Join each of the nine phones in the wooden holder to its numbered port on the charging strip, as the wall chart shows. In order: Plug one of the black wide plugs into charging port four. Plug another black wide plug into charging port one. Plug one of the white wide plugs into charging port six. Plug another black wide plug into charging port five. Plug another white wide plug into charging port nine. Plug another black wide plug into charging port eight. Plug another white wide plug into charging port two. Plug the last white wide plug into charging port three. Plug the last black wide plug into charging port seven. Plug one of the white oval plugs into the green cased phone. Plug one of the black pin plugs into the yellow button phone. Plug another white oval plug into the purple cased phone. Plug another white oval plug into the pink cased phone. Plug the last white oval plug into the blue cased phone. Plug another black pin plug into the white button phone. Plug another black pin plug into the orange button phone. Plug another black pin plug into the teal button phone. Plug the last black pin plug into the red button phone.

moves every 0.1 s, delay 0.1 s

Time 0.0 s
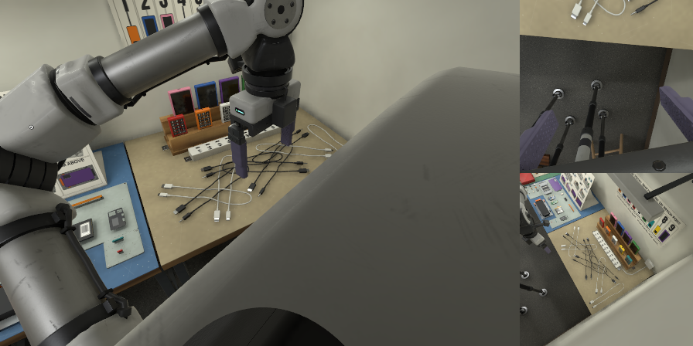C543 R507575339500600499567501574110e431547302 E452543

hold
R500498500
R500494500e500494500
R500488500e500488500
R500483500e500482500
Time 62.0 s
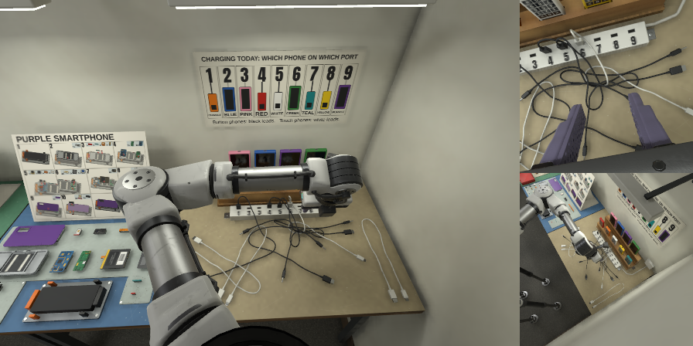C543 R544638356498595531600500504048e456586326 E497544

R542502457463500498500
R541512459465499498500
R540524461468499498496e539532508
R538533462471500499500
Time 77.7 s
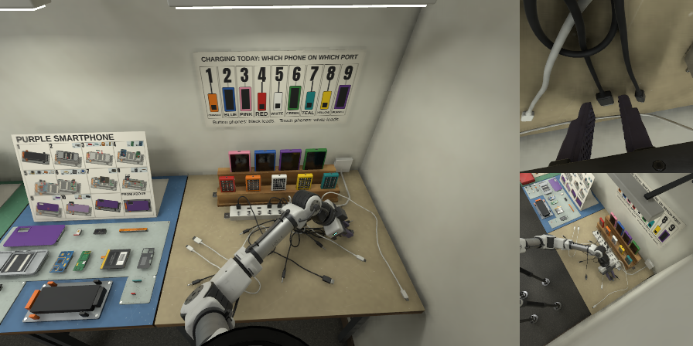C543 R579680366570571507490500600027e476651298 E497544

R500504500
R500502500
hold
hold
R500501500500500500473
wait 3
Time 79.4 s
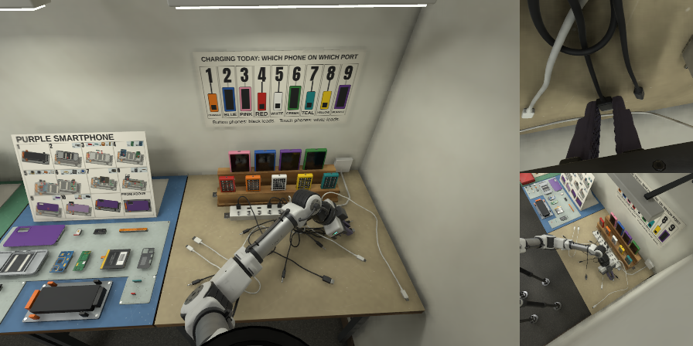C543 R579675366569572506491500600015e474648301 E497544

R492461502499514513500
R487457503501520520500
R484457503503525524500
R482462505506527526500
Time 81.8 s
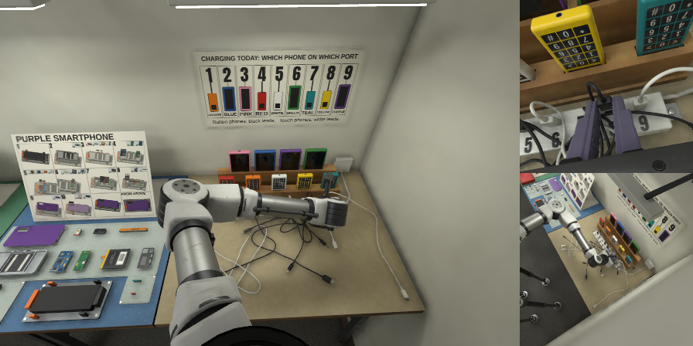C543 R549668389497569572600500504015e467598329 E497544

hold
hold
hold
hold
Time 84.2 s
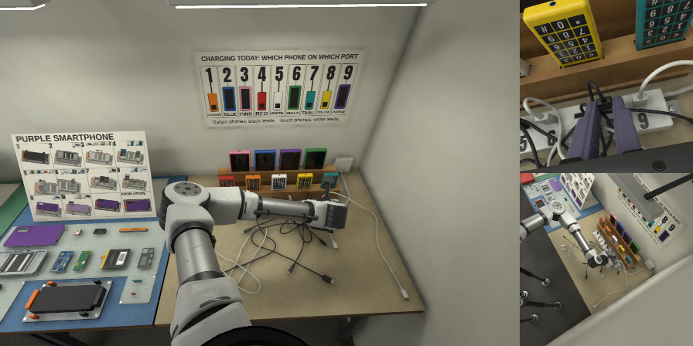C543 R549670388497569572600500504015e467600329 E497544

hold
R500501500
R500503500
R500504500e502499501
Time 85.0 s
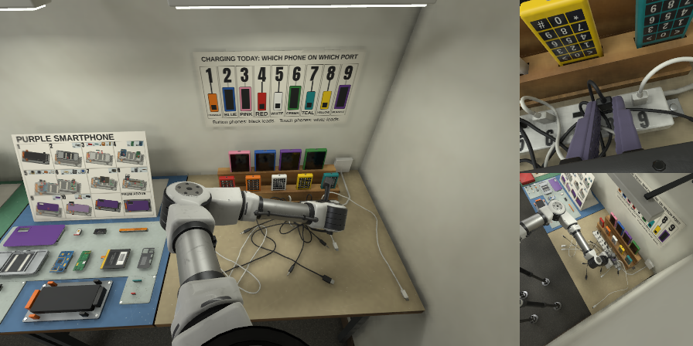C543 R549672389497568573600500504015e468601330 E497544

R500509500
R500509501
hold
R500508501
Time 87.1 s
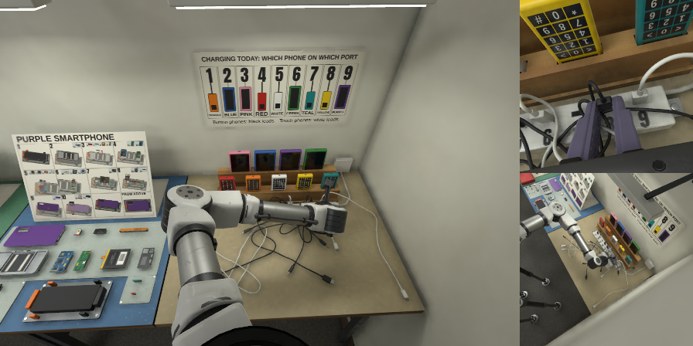C543 R549672388496568573600500505015e467602329 E497544

hold
hold
hold
hold
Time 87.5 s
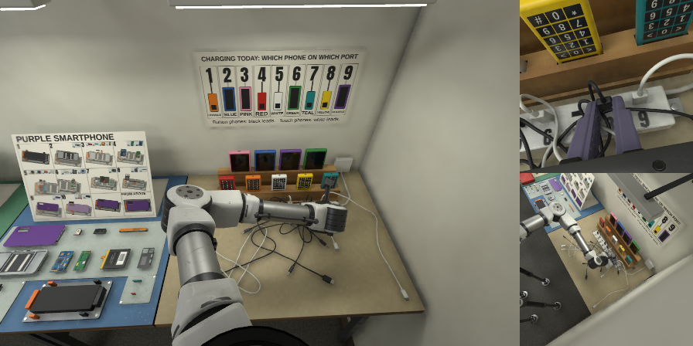C543 R549672388496568573600500505015e468602329 E497544

hold
R500501501499501500500
R500500500498501500514
R500500500499501499505
hold
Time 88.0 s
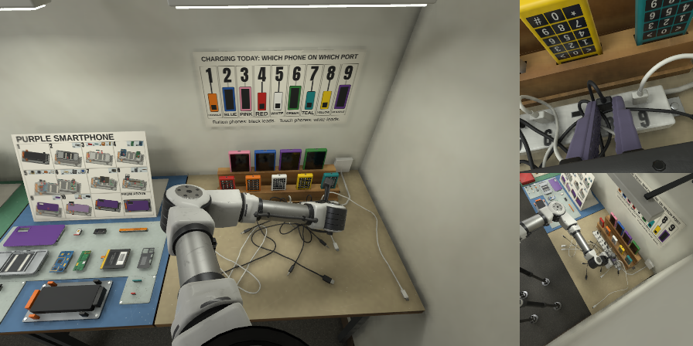C543 R549672388497569572600500504015e467602329 E497544

R500501500500500500500
hold
hold
hold
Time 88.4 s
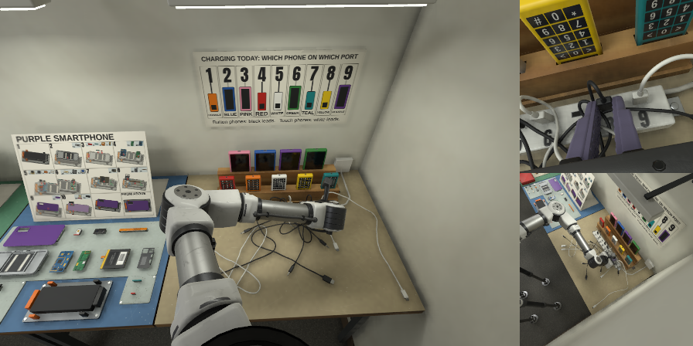C543 R549673388497569572600500504020e467602329 E497544

hold
hold
hold
R500500500
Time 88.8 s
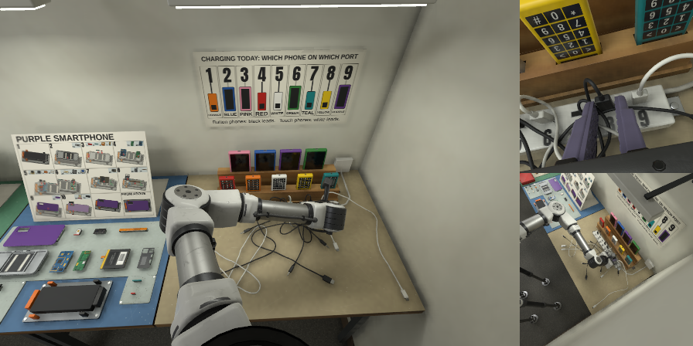C543 R549673388497569572600500504020e467602329 E497544

R500498500
R500497501500500500480
hold
hold
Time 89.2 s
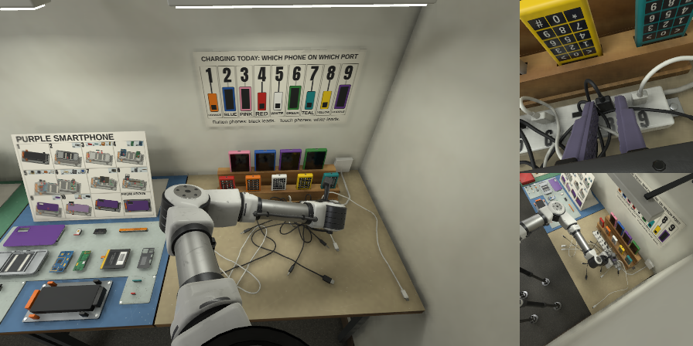C543 R549672388497569572600500504020e467602329 E497544

R500500500
hold
hold
hold
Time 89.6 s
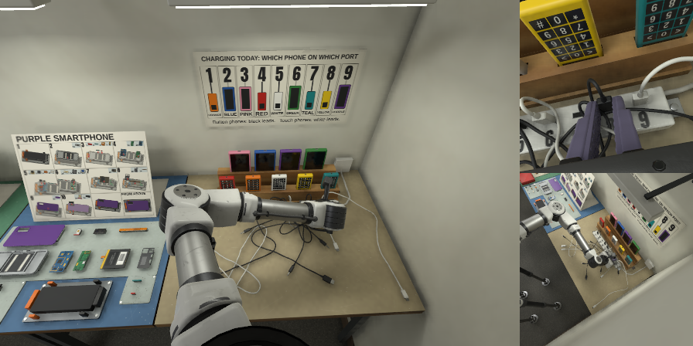C543 R549672388497569572600500504015e467601329 E497544

hold
hold
hold
R500501500
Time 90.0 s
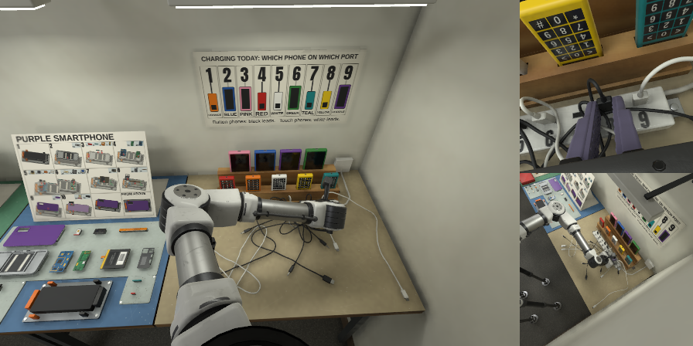C543 R549672389497569572600500504015e467601329 E497544

R500503500
R500504500
R500506500
R500508500
R500509500
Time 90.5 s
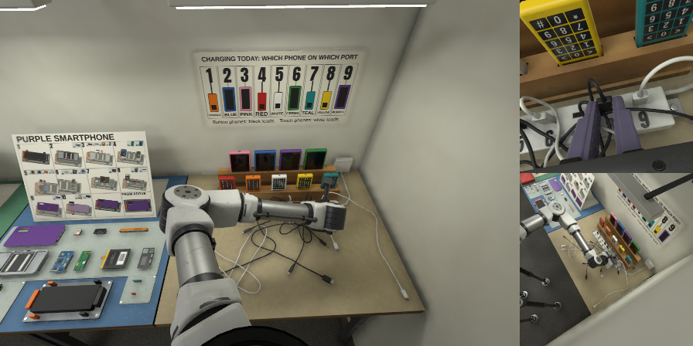C543 R549672389497569573600500504015e467602329 E497544

R500509500
hold
hold
R500501501500500500500
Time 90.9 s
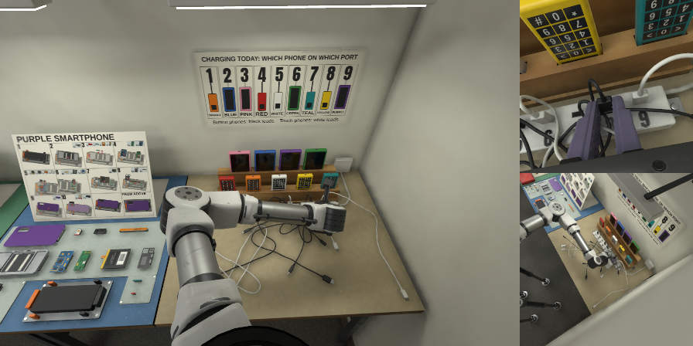C543 R549673389497568573600500504015e467603329 E497544

hold
hold
hold
R500500500500500500500
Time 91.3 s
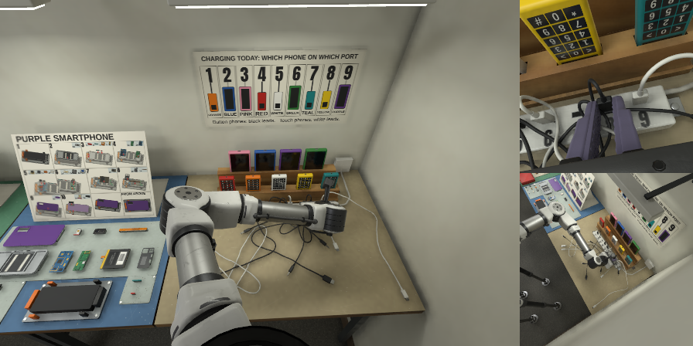C543 R549672388497568573600500504015e467603329 E497544

hold
hold
hold
R500501500500500500514
R500504500499500500511
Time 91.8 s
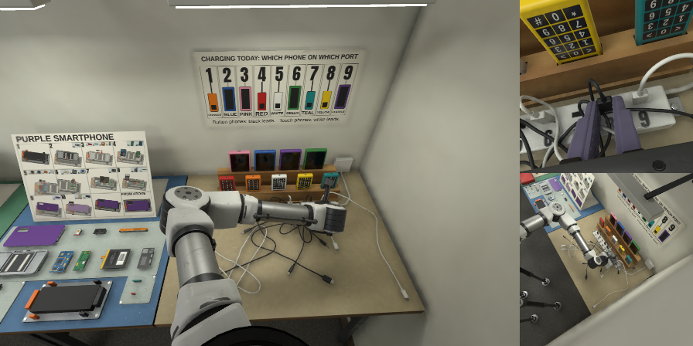C543 R549672388497568573600500504015e467603328 E497544

R500507500498500499500
R500508500
hold
hold
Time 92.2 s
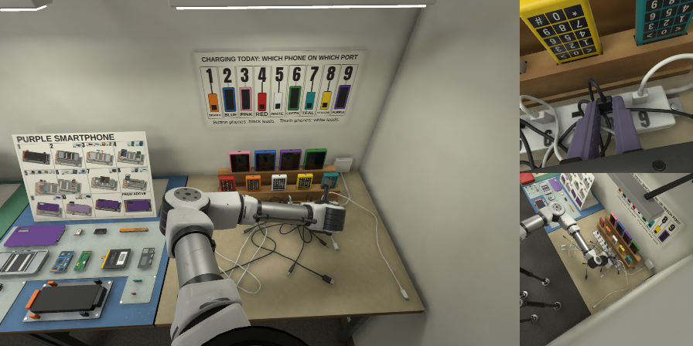C543 R549673389498568573600500504016e467603329 E497544

hold
hold
R498504501499499500500
hold
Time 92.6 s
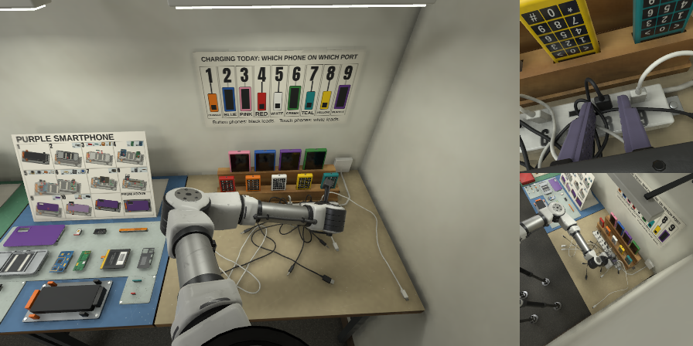C543 R549673389498569573600500504025e467603328 E497544

hold
R498503500
hold
R498502501
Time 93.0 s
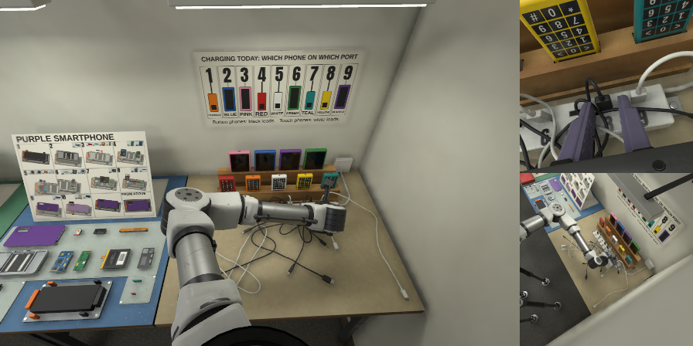C543 R549673388497569572600500504025e467603328 E497544

R498501500
R499498497
R499495494499500500504
R498488489499502500500
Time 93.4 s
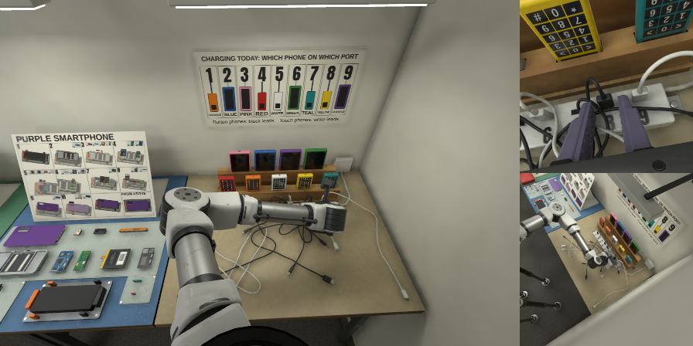C543 R549672387497569572600500504026e466603328 E497544

R496480485497504500506e485484497
R490470482493509500500e476469494
R484463483490514501507
R477457485486520502500
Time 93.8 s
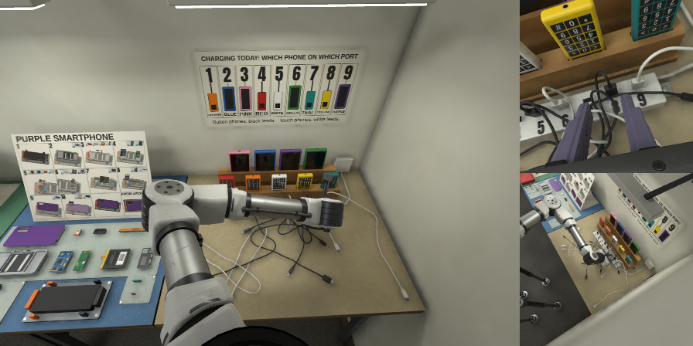C543 R545660380506575565600500492039e456592325 E497544

R471454487482524504507
R467453487481527506500
R466456487481528507504
R464464488481529509500
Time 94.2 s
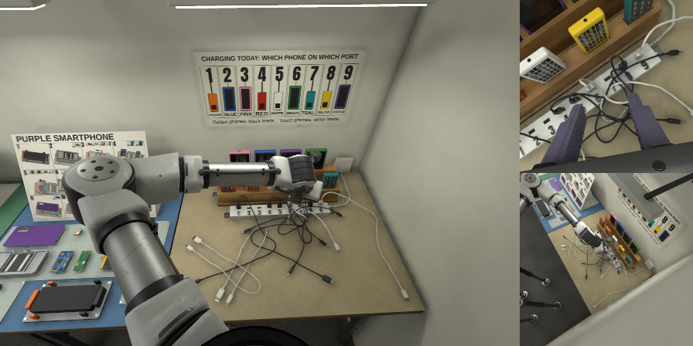C543 R531642374518590539590501456050e442568314 E497544

R463472487481530512500
R460481487482530514500
R458487487484531516500e502485497
R455491488486531518500e506483500
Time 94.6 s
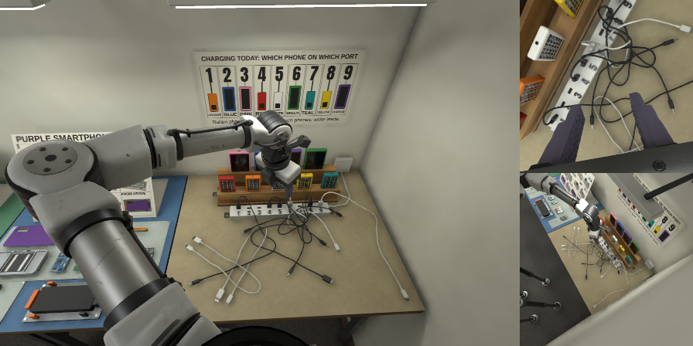C543 R515633369510599508562500422050e439559309 E497544

R454493488488531521500
R453497489490531522500
R451503491492530522500
R449512492495529522500e496501496
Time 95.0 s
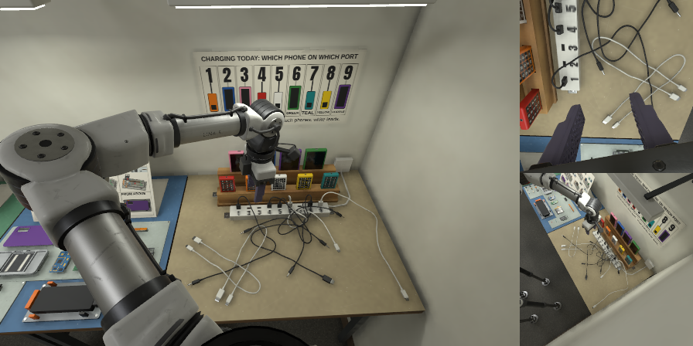C543 R495632364481598496522500402050e441553308 E497544

R448520493498528522500e492505493
R447529493500528522500e491503491
R447534494502527522500e490500489
R449536495505527520500e490501488
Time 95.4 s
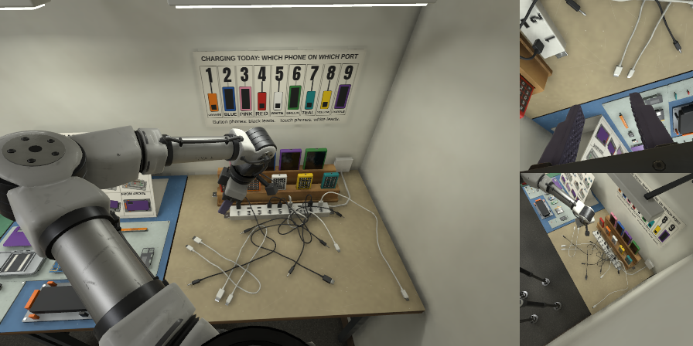C543 R476641361455589506486499401050e438554305 E497544

R452537496506525518500e484513485
R460537496506521515500e482524486
R470537497505517512500e486526491
R481537499504511508500e493524499
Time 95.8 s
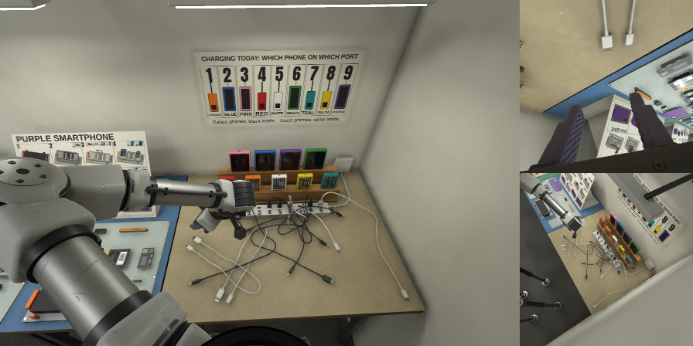C543 R456658359441574532451499413050e431562299 E497544

R490537499503506504500e498526504
R496534500e500524506
R499528500e502519507
R500519500e502515505
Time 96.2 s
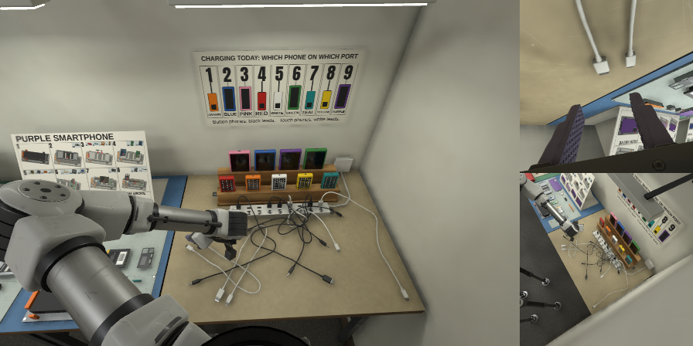C543 R454672359440571537447500415050e431571301 E497544

R500512500
hold
hold
hold
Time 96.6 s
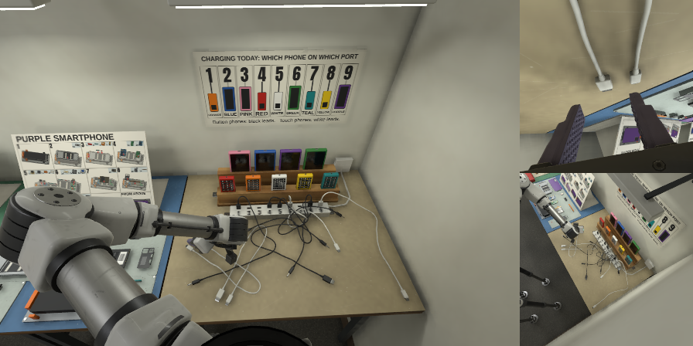C543 R454675359440571537447500415050e431574302 E497544

hold
R500501500500500500477
R500503499
R501505498
R501505498
R500505498500499500500
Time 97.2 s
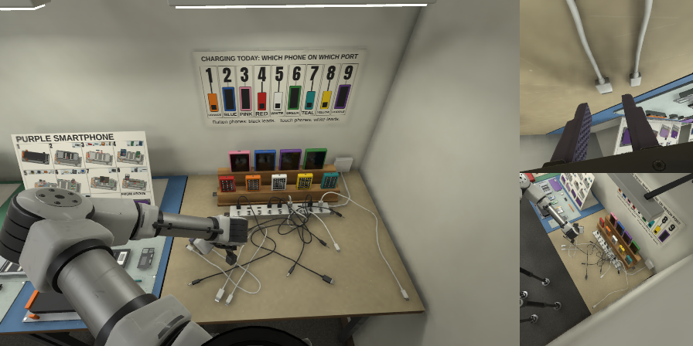C543 R454676359440571537447500415027e431575302 E497544

R500506498
R500506499
R500505500
R500505500
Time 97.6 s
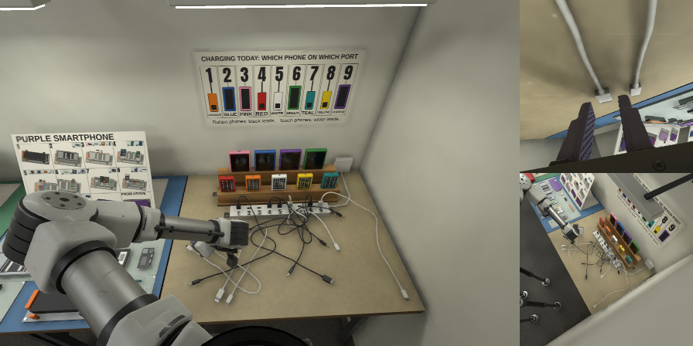C543 R454679358440571537448500415027e431577302 E497544

R500506500
R500506500
hold
hold
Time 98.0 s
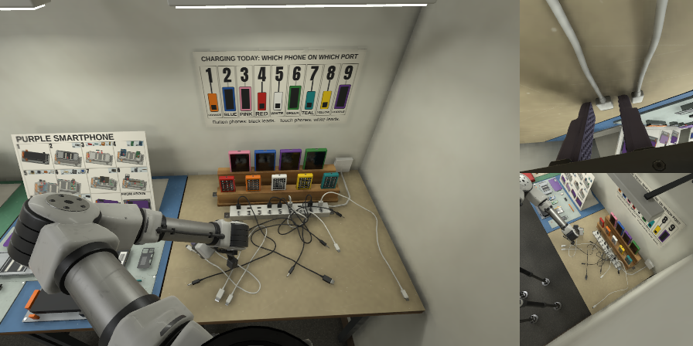C543 R454681358440571537448500415027e431579303 E497544

R500501500500500500473
hold
hold
hold
hold
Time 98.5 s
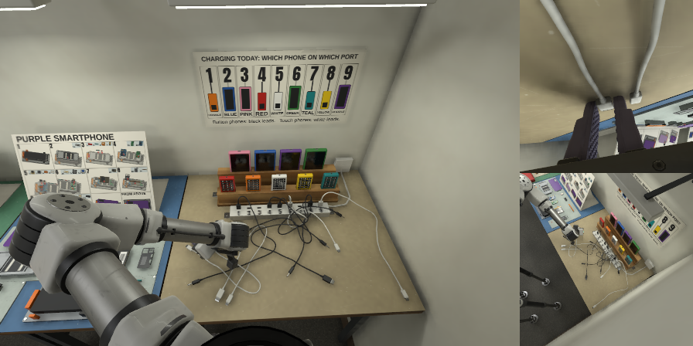C543 R454681358439571537448499415015e431579303 E497544

hold
hold
R500497501
R500491501500500499500
R501482500499498499500
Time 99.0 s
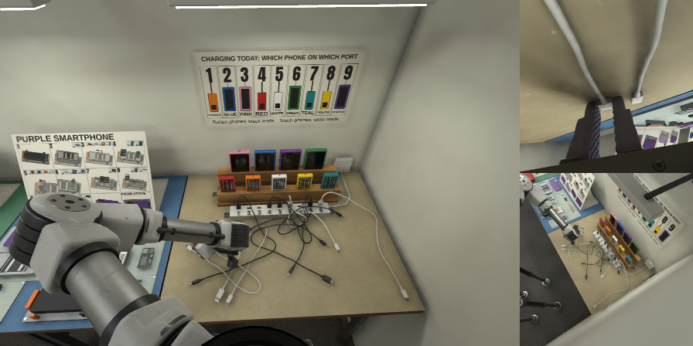C543 R454681358440571537448500415015e431579303 E497544

R503475500498495497500
R505468501497489493500
R509463502495483488500e499478494
R515460503494476483500
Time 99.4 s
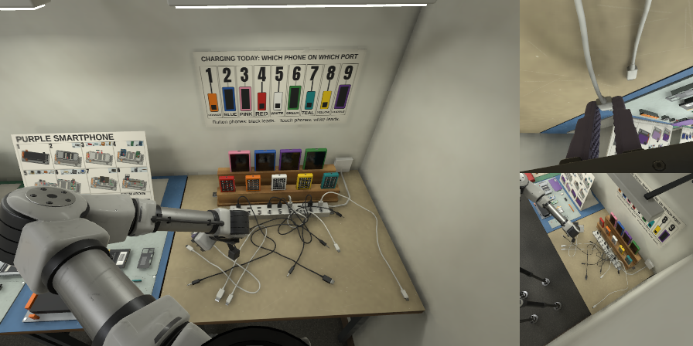C543 R456669358441576528458500409015e430570300 E497544

R519460504494471479500
R521463506496468477500
R522469507498468476500
R523478508501468476500e493510492
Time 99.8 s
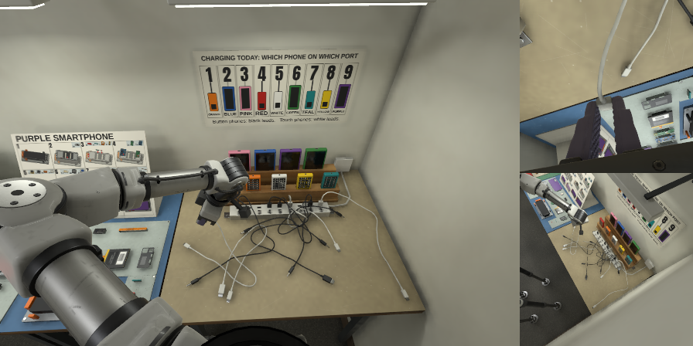C543 R464652360461592501499500400015e428568297 E497544

R523485509504468477500e491514489
R523491511507468477500e491518488
R522494513510468478500e488521482
R521495514512468480500e488523480
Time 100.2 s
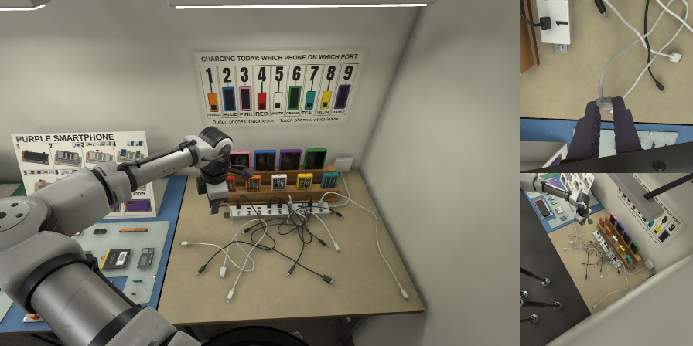C543 R472647364491600496539500408015e426573294 E497544

R522498515515468481500
R522504516517468483500
R521510518519468485500e494528482
R521518520520468488500
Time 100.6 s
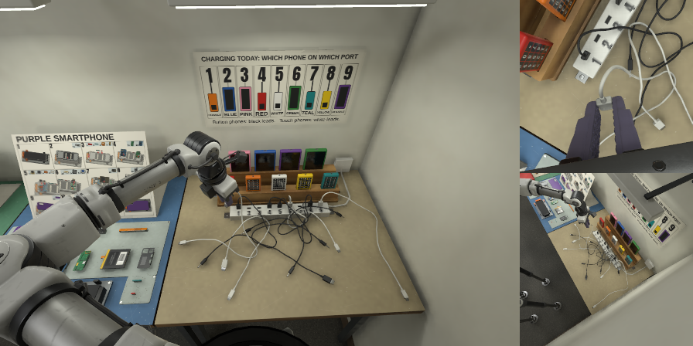C543 R482646370515597519577500437015e421584285 E497544

R521524520521468490500
R520527520522470493500
R517527519521472495500
R514526517517478498500
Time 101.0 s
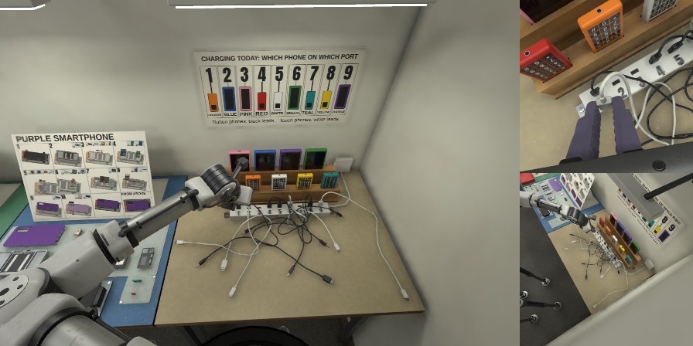C543 R490655379512584553598500478015e422600281 E497544

R510525514513484500500
R505522511508490501500
R502518507
R500511504
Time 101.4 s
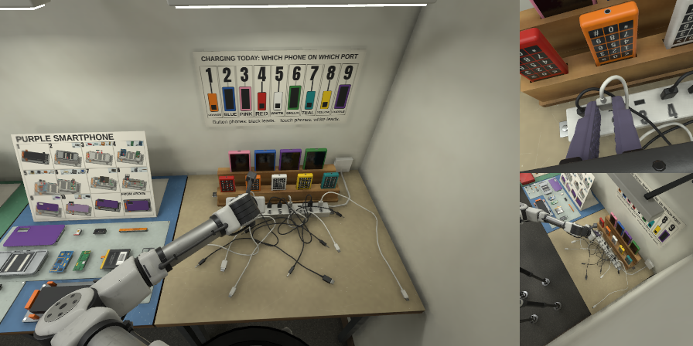C543 R495666386498571570600499504015e431621283 E497544

R500507501
R500503500500500500500
hold
hold
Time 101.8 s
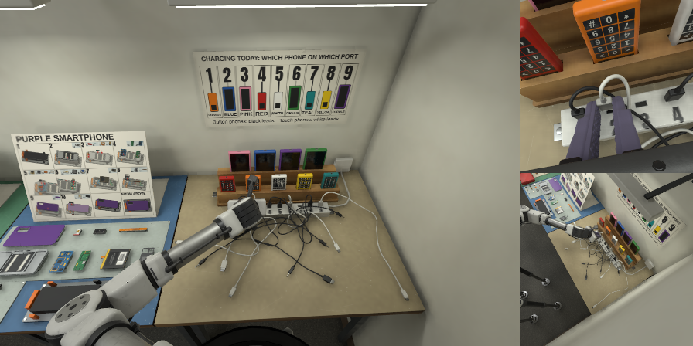C543 R495669386498571570600499504015e431622283 E497544

R500500500
R502501500
hold
R502502500
R501502500
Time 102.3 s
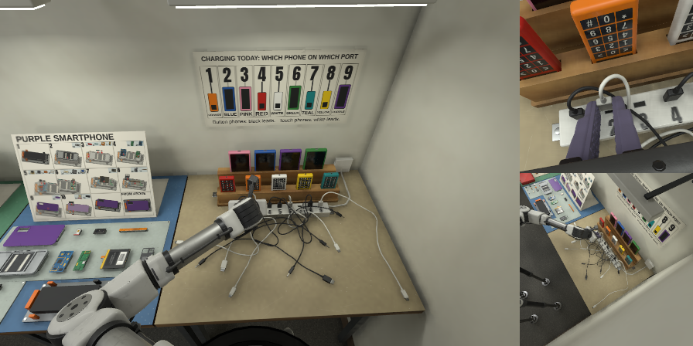C543 R495669386497571570600500504015e432622283 E497544

R501503500
R500504500
R500505500
R500505500
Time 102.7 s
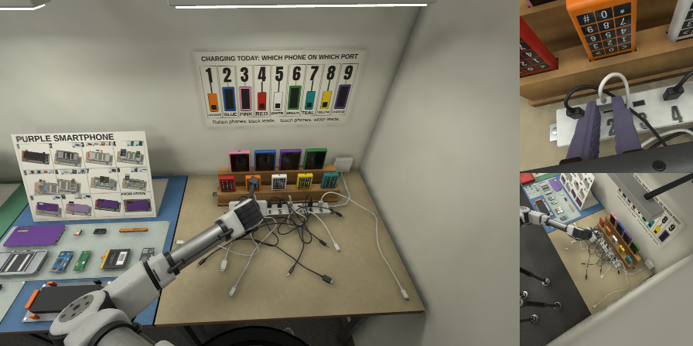C543 R496670386497571570600500504015e432623283 E497544

R500505500
R500506500
R500507500
R500508501
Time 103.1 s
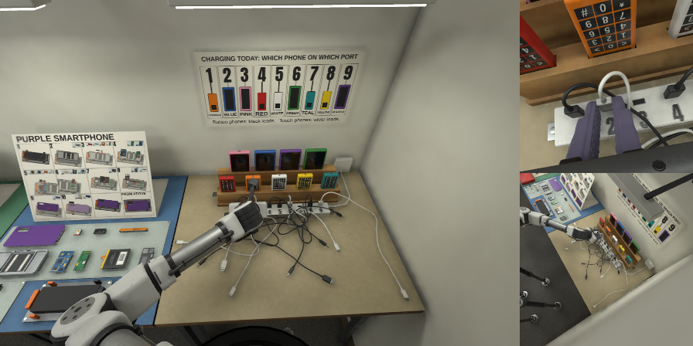C543 R496671386498571571600499504015e432624282 E497544

R500510501e501500502
R500510501
hold
hold
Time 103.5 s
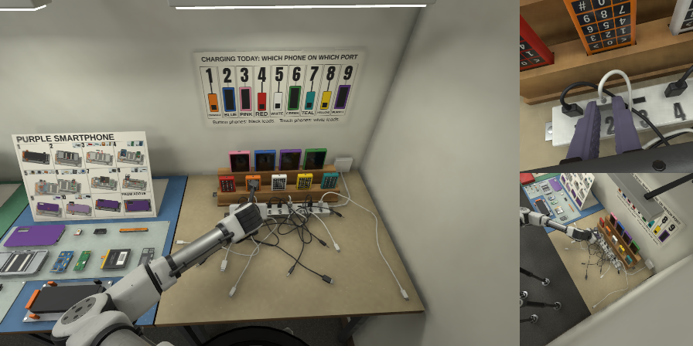C543 R496673386497570571600500504015e432624283 E497544

hold
hold
R500501501500500500500
hold
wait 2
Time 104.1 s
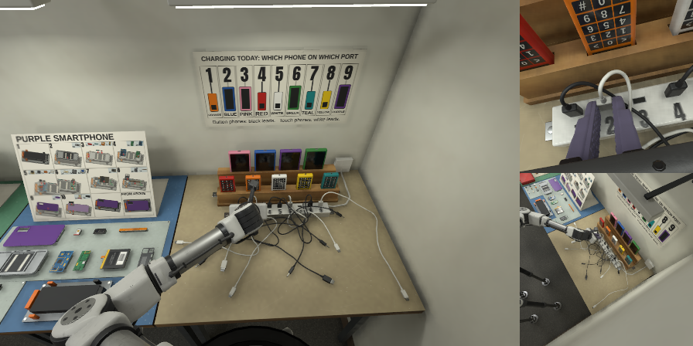C543 R496673386497570571600499504015e432624282 E497544

R500500500
hold
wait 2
R500501500500500500514
R500503500499500500511
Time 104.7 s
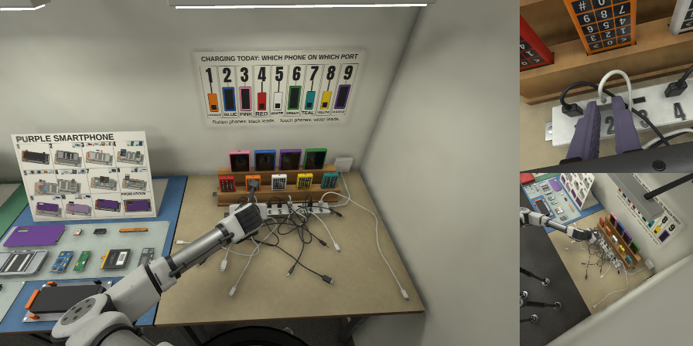C543 R496673386497570571600500504015e432624282 E497544

R500505501
R500505501499500500500
hold
hold
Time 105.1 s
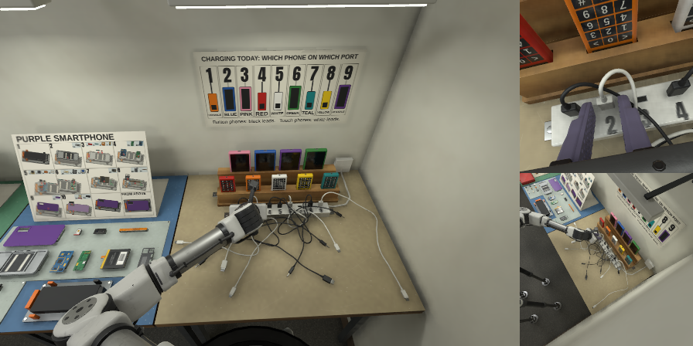C543 R496674386497571570600500504026e433625282 E497544

hold
R500500500
hold
R500499500
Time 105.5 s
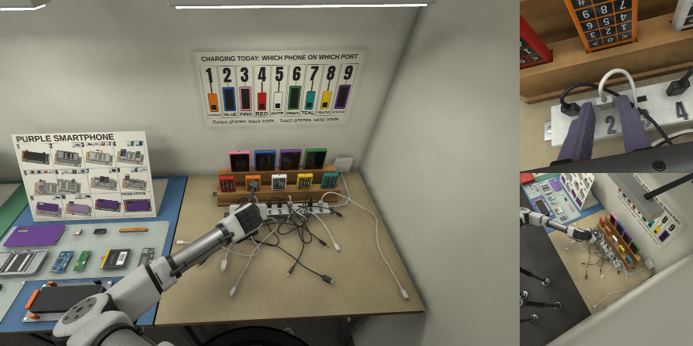C543 R495674386497571570600500504026e433625282 E497544

R500498500
R500495497
R501492493499500500505
R500485486498500500500
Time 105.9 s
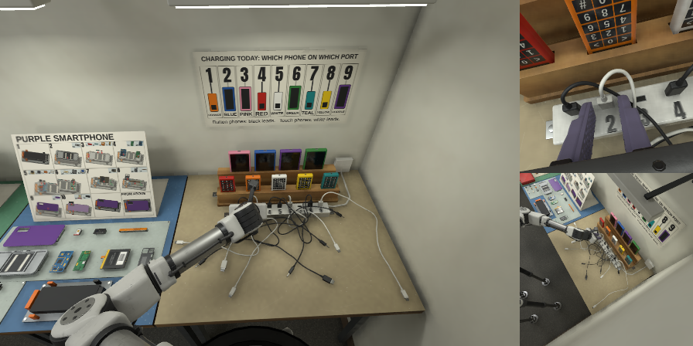C543 R495672385497571570600500504026e432624282 E497544

R498477481495501500512
R496467475489502500500e484469501
R493461472482503500521e483458507
R490460468474505500500e485451511
